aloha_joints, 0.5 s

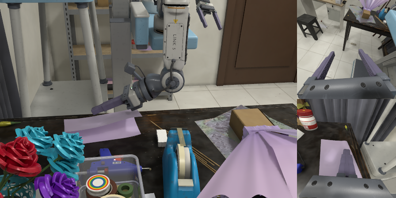R joints 100 58 118 -90 64 -5, -1 -505 56, -89 12 -44, 14 99 0, 0. L joints 23 28 145 71 56 23, 543 90 149, 12 -81 -58, -93 -30 22, 80. Torso joints 704. Camera 51 -1257 486, 12 88 -47, 99 -13 1
[0.409, 0.496, 2.538, 1.241, 0.986, 0.395, 1.00, 1.753, 1.008, 2.052, -1.574, 1.119, -0.091, 0.00, 0.704]

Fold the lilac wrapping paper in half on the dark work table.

[0.410, 0.497, 2.538, 1.240, 0.986, 0.395, 1.00, 1.511, 1.059, 2.096, -1.375, 1.119, 0.013, 0.00, 0.704]
